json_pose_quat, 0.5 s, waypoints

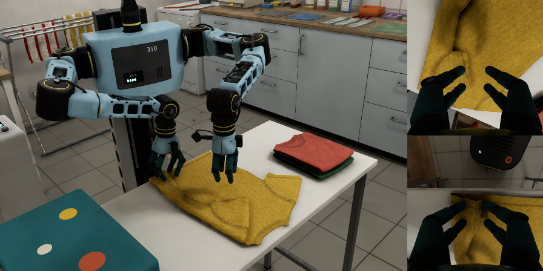R 359 -39 27, 3 -11 -99, -26 96 -11, 32, tips 19 -24 131, 19 24 131, -19 24 131, -19 -24 131. L 539 79 87, 0 0 -100, -76 65 0, 33, tips 19 25 131, 19 -25 131, -19 -25 131, -19 25 131. Base. Camera 1337 -338 688, -81 36 -47, 44 90 -6
{"right": {"position": [0.359, -0.039, 0.027], "rotation": [0.007, -0.130, 0.990, -0.056], "gripper": 0.032, "thumb": [0.019, -0.024, 0.131], "index": [0.019, 0.024, 0.131], "middle": [-0.019, 0.024, 0.131], "ring": [-0.019, -0.024, 0.131]}, "left": {"position": [0.539, 0.079, 0.087], "rotation": [0.000, -0.421, 0.907, -0.001], "gripper": 0.033, "thumb": [0.019, 0.025, 0.131], "index": [0.019, -0.025, 0.131], "middle": [-0.019, -0.025, 0.131], "ring": [-0.019, 0.025, 0.131]}, "base": [0.000, 0.000, 0.000]}

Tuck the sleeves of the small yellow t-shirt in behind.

{"right": {"position": [0.354, -0.020, 0.026], "rotation": [-0.001, -0.130, 0.992, 0.005], "gripper": 0.024, "thumb": [0.019, -0.023, 0.131], "middle": [-0.019, 0.023, 0.131], "ring": [-0.019, -0.023, 0.131]}, "left": {"position": [0.539, 0.080, 0.087], "rotation": [-0.001, -0.421, 0.907, -0.002], "gripper": 0.034, "index": [0.019, -0.024, 0.131], "middle": [-0.019, -0.026, 0.131], "ring": [-0.019, 0.024, 0.131]}}
